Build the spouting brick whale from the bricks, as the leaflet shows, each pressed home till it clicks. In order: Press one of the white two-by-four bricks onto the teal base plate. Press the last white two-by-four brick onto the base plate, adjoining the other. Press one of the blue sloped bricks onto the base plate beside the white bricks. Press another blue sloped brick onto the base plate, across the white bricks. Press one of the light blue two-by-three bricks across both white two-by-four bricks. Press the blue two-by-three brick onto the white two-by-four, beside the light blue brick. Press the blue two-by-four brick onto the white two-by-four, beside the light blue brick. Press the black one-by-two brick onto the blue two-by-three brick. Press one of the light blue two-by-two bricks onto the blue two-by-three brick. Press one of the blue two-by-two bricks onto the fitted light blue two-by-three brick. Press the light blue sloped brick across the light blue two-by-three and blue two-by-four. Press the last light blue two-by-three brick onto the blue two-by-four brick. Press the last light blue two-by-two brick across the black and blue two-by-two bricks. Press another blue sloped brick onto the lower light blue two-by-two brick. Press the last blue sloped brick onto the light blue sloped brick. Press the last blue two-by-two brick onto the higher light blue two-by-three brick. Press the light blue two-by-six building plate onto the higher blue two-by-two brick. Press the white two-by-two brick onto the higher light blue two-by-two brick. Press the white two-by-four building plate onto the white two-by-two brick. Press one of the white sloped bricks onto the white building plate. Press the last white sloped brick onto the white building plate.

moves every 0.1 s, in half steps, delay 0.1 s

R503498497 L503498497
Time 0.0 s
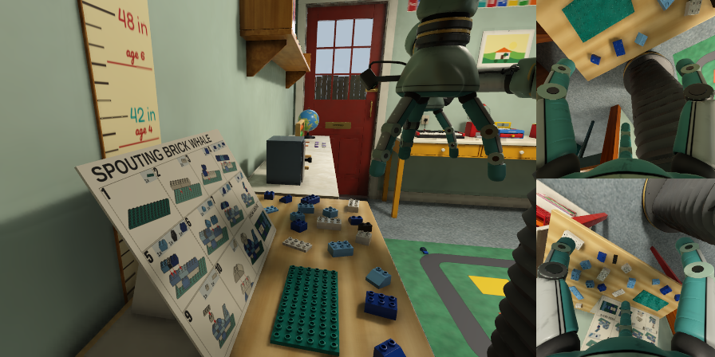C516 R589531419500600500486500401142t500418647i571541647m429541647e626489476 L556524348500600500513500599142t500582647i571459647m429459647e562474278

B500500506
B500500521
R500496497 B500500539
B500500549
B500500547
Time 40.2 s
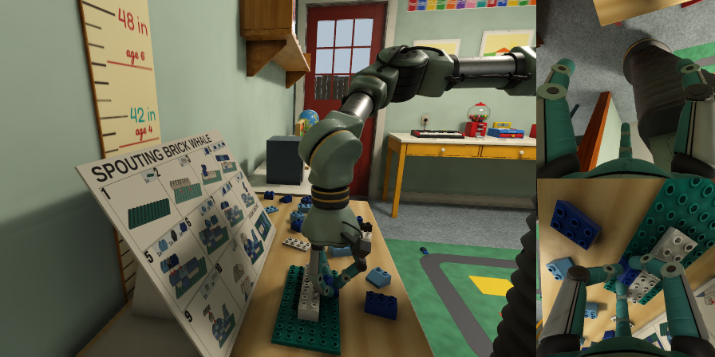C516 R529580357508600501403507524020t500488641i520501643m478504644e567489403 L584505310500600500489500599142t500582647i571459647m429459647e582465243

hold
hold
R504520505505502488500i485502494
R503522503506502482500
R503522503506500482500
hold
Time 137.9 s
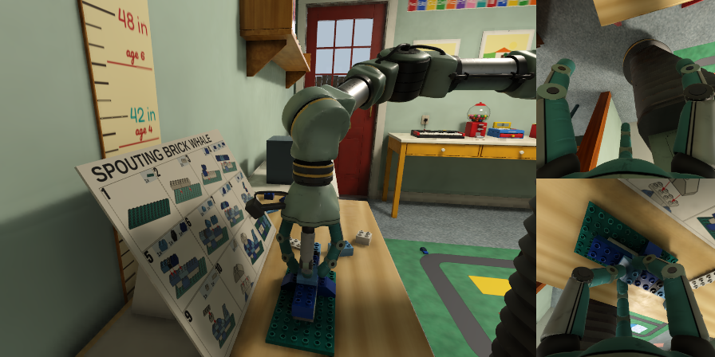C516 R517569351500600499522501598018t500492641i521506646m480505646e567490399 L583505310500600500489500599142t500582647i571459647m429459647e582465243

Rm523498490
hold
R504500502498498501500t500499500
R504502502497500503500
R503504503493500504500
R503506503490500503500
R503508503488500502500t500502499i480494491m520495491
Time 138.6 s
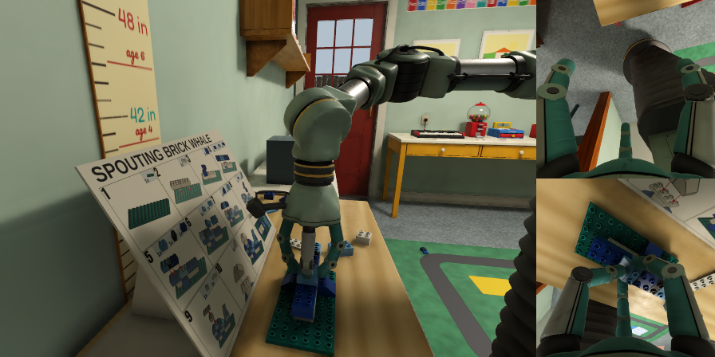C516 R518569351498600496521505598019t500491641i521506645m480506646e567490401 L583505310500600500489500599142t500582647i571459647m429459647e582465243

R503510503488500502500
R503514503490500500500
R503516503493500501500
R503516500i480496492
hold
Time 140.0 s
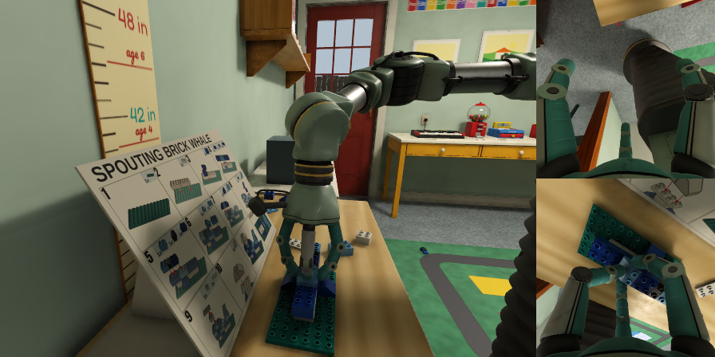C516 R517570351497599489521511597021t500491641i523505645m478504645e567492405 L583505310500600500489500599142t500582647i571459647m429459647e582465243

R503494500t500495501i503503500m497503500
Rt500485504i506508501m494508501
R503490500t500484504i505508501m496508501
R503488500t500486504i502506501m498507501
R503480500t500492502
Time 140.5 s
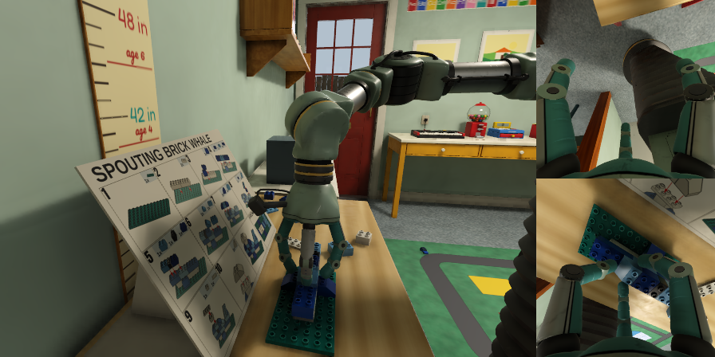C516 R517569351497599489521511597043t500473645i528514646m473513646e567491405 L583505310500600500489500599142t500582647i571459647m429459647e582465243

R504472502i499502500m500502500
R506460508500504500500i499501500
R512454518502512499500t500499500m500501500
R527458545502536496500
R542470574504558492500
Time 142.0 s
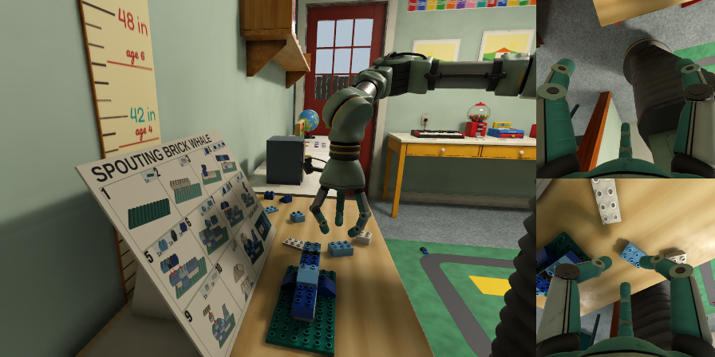C516 R540570392500600499598500521046t500469646i527515646m473515646e582488444 L583505310500600500489500599142t500582647i571459647m429459647e582465243

R507518505
R503508500500502500500
R502500499
hold
hold
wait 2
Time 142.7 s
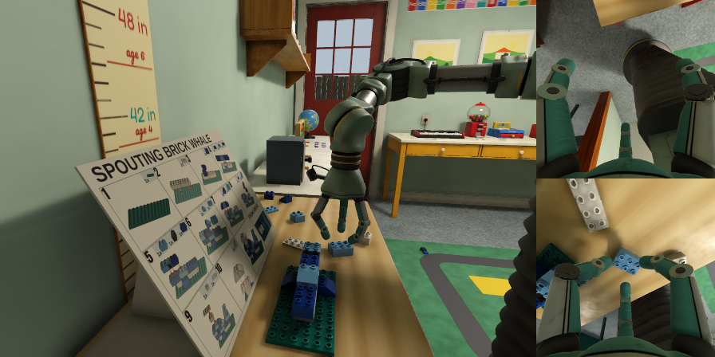C516 R541573393500600500598500518046t500469646i527515646m473515646e582490445 L583505310500600500489500599142t500582647i571459647m429459647e582465243

R500496497
hold
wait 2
R503510500
R503524500
R503534500
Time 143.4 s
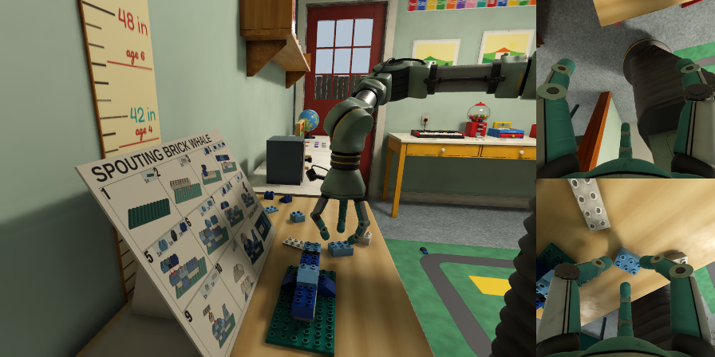C516 R541575392500600500598500518046t500469646i527515646m473515646e582491444 L583505310500600500489500599142t500582647i571459647m429459647e582465243

R503534500
R503524500
R503516500
hold
hold
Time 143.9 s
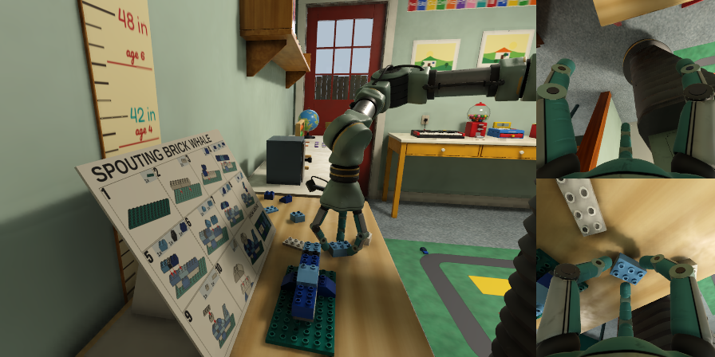C516 R541580392500600500598500518046t500469646i527515646m473515646e582494444 L583505310500600500489500599142t500582647i571459647m429459647e582465243

hold
Rt500504500i497499500m503499500
R502498499t500511500i490495500m510495500
Rt500511500
Rt500511500i490494500m510494500
Rt500502499i496498498m504498498
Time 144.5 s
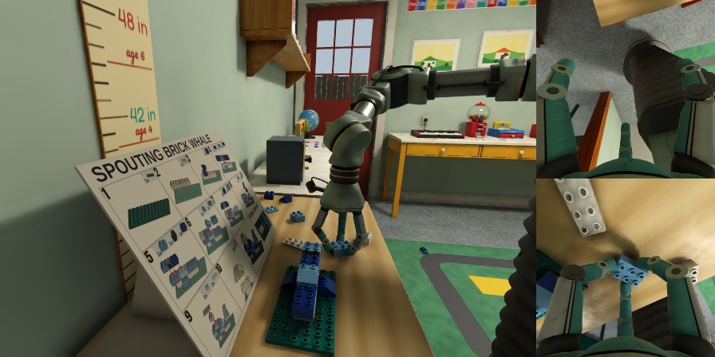C516 R541580392500600500598500518034t500477647i522513647m478513647e582494444 L583505310500600500489500599142t500582647i571459647m429459647e582465243

Rt500507496i489493494m511494494
Rt500513492i482490489m518490489
Rt500514493i481489490m519489490
Ri481491491m518490491
hold
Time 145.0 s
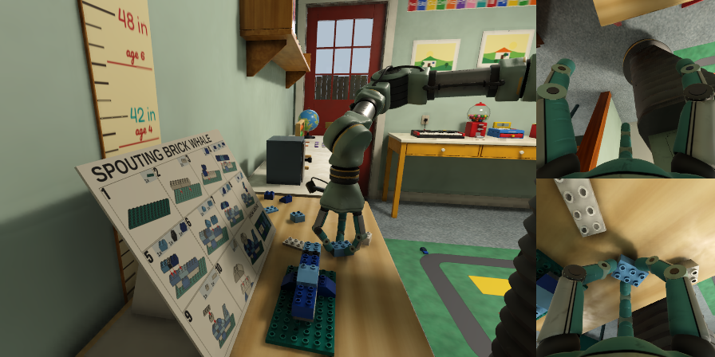C516 R541581392500600500598500518031t500478646i521512646m479511646e582494443 L583505310500600500489500599142t500582647i571459647m429459647e582465243

Rm518491491
hold
hold
R502486499
R502474499
R501450494500498500500
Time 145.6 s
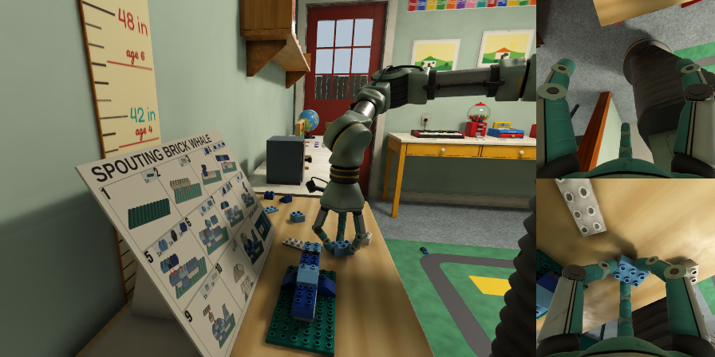C516 R541580392500600500598500518031t500478646i521512646m479511646e582494443 L583505310500600500489500599142t500582647i571459647m429459647e582465243

R498430488500494500500
R488408466500482500500
R476400442502466499500
R459404409502448499500
R449420387502434499500
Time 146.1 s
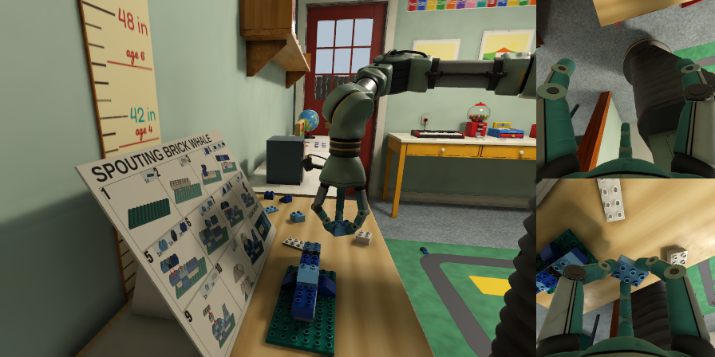C516 R537562384500600500594500534031t500478646i521512646m479511646e579483438 L583505310500600500489500599142t500582647i571459647m429459647e582465243

R442440369500426500500
R440460363500422500500
R438480362500420500500
R440496363500418500500
R442516369498422501500i481491491m519492491
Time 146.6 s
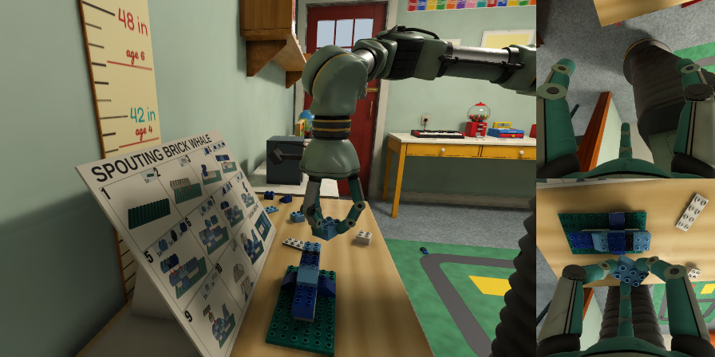C516 R523554356501600501561499579031t500478646i521512646m479511646e568479407 L583505310500600500489500599142t500582647i571459647m429459647e582465243

R448532380500428503500
R458546405500442503500
R473554432500458503500
R484550464498476501500
R494538487
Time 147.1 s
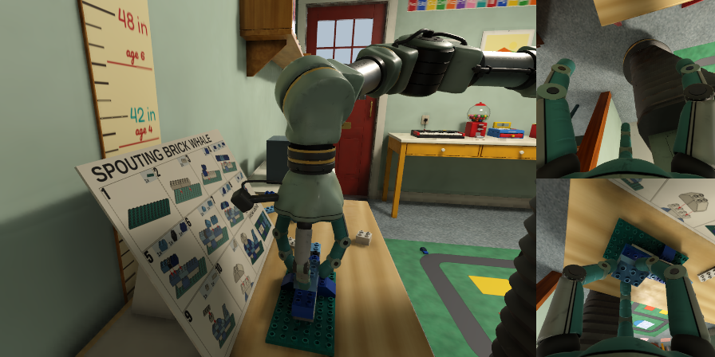C516 R514563336501600501524499597031t500478646i521512646m479512646e568489380 L583505309500600500489500599142t500582647i571459647m429459647e582465243

R500520500
hold
R504500502500500503500
hold
hold
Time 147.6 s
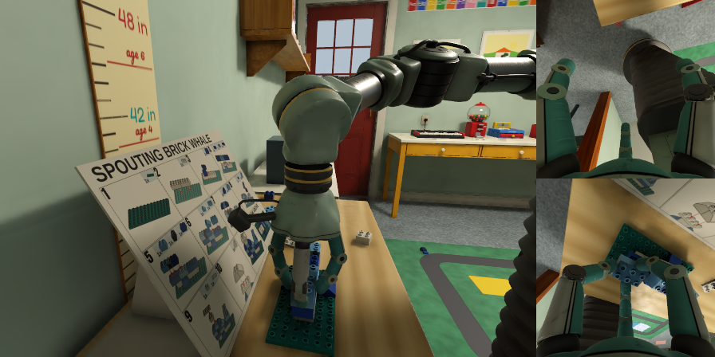C516 R514566335500600500523500597031t500478646i521512646m479512646e568492379 L583505310500600500489500599142t500582647i571459647m429459647e582465243

R503496503
hold
R503500503
R503504503500502500500t500512495i480492490
R504508502
R504510502
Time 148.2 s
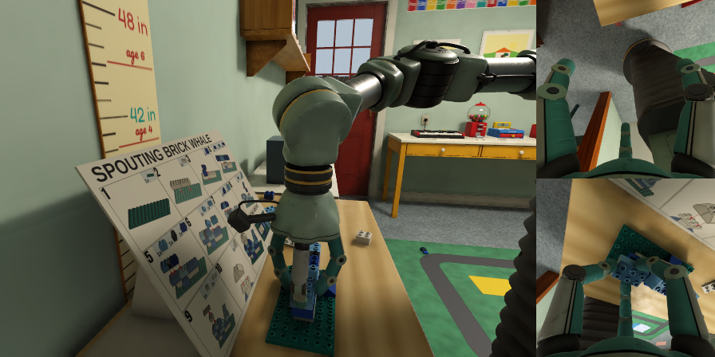C516 R514567335500600500524500597031t500478646i521512646m479512646e568492379 L583505309500600500489500599142t500582647i571459647m429459647e582465243

R504508502
R504506502
hold
R505500503
hold
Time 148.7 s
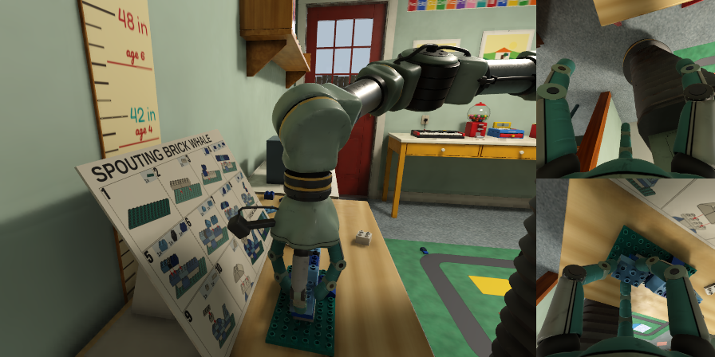C516 R514569335500600500524500597031t500478646i521512646m479512646e568493378 L583505309500600500489500599142t500582647i571459647m429459647e582465243

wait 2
R505500506
hold
R505500509m520492490
R505500509
R505500506
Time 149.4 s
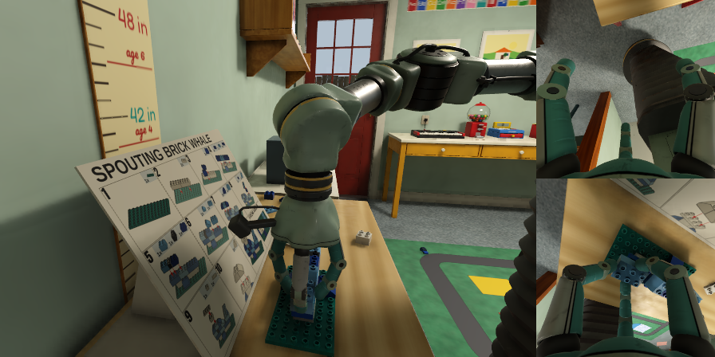C516 R514569336500600500524500597031t500478646i521512646m479512646e568493379 L583505309500600500489500599142t500582647i571459647m429459647e582465243

R504498502
hold
R503500500
hold
hold
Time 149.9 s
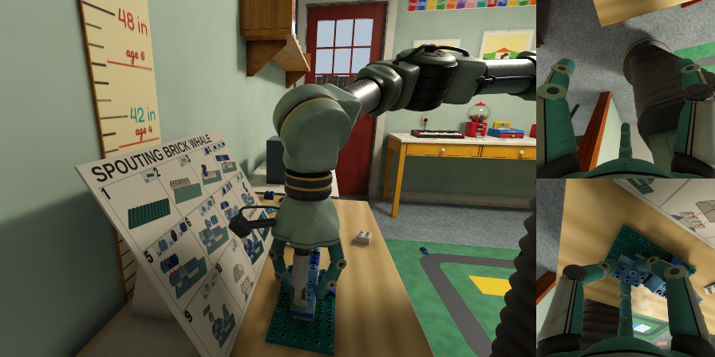C516 R514569336500600500524500597031t500478646i521512646m479512646e568493379 L583505310500600500489500599142t500582647i571459647m429459647e582465243

hold
R503502503488500502500
R504504505478500505500
R504506507469500507500
R504508507469500507500
R504512505478500505500
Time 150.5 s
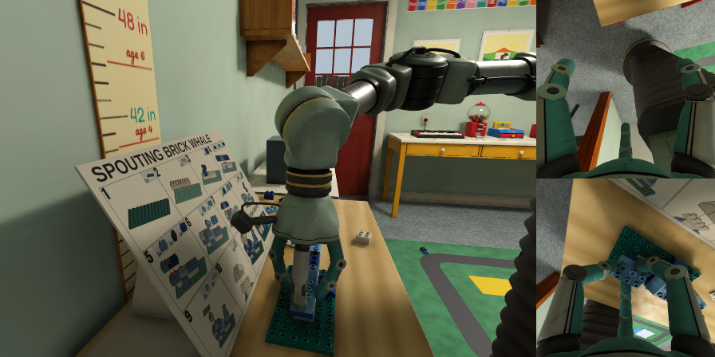C516 R514569336497599489524511596031t500478646i521512645m479512646e567494390 L583505310500600500489500599142t500582647i571459647m429459647e582465243

R503514503t500511495i481493491m520493491
hold
R503512500
hold
hold
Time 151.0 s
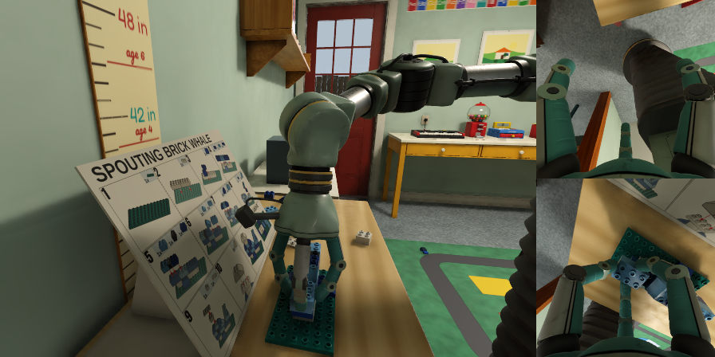C516 R514570336495598483524518596030t500478646i521512645m479512645e567495394 L583505310500600500489500599142t500582647i571459647m429459647e582465243

hold
R503512500506500498500
R503514500512500495500
hold
R503512500506500498500
hold
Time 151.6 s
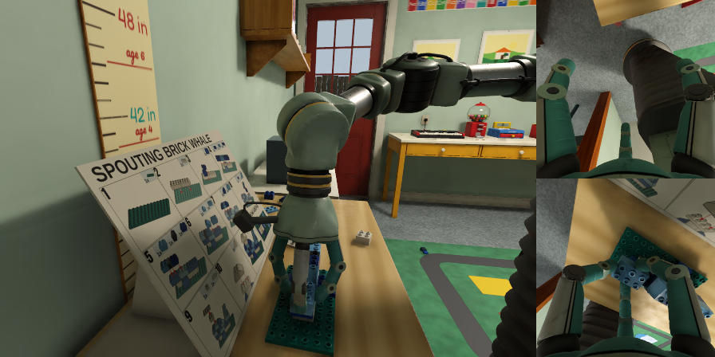C516 R514570336497599488524512596030t500478646i521512645m479511645e567495389 L583505309500600500489500599142t500582647i571459647m429459647e582465243

hold
hold
R503504503t500509497i486495495m515495495
R503498503t500503499i495498499m505498499
R503496503t500499500i501500500m499500500
